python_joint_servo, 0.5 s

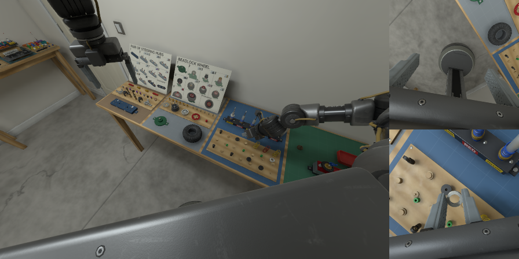R joints 80 66 -119 115 -31 -31 -68, 472 -394 91, 43 9 -90, 19 -98 -1, 25. L joints 130 16 -117 87 -78 39 157, 550 168 460, 0 0 -100, 0 -100 0, 110. Torso joints 903. Base. Camera 121 -15 722, 57 -11 -81, -20 -98 0
right.servo_j([1.396, 1.151, -2.072, 2.001, -0.533, -0.535, -1.183])
right.gripper.move(0.025)
left.servo_j([2.264, 0.274, -2.044, 1.526, -1.354, 0.674, 2.735])
left.gripper.move(0.110)
torso.move(0.903)
base.move(0.000, 0.000, 0.000)

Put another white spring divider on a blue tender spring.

right.servo_j([1.489, 1.106, -2.009, 1.972, -0.818, -0.598, -0.675])
right.gripper.move(0.015)
